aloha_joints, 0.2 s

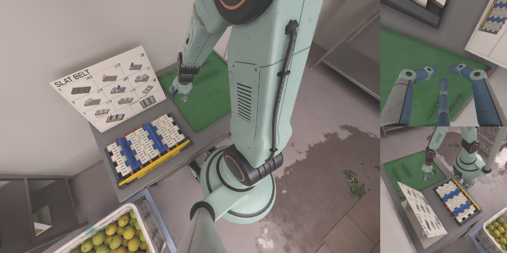R joints 5 15 129 24 14 -20, 412 -15 897, 25 7 -96, 96 -14 24, 27, tips 0 -21 146, 19 11 146, -18 11 146. Torso joints 258. Base. Head -34 68. Camera 21 178 1481, 32 -21 -92, -55 -83 0
[0.086, 0.262, 2.246, 0.424, 0.250, -0.347, 0.19, 0.000, -0.021, 0.146, 0.019, 0.011, 0.146, -0.018, 0.011, 0.146, 0.258, 0.000, 0.000, 0.000, -0.588, 1.181]

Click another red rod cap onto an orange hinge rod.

[0.134, 0.278, 2.254, 0.879, 0.175, -0.450, 0.19, 0.000, -0.022, 0.147, 0.019, 0.011, 0.146, -0.019, 0.011, 0.146, 0.258, 0.000, 0.000, 0.000, -0.586, 1.180]
